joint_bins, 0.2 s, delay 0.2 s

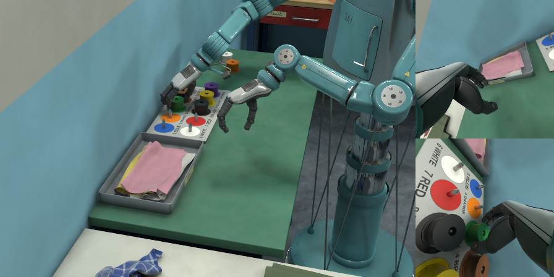R joints 50 39 -69 81 18 -54 32, 576 -292 42, 11 -39 -91, 96 29 0, 58, tips 15 10 124, 21 83 125, 4 83 125. L joints 47 24 -53 99 13 -77 51, 554 109 148, 13 0 -99, -99 5 -13, 50, tips 15 -15 124, 21 -79 125, 4 -79 125. Torso joints 390. Base. Camera 1188 1389 917, -34 -80 -49, -92 38 2

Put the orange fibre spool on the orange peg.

130 137 131 143 134 119 126 156 128 128 128 128 129 128 128 128 128 128 128 128 128 128 128 128 133 128 128 128 128 128 128 128 128 128 128 128 128 128
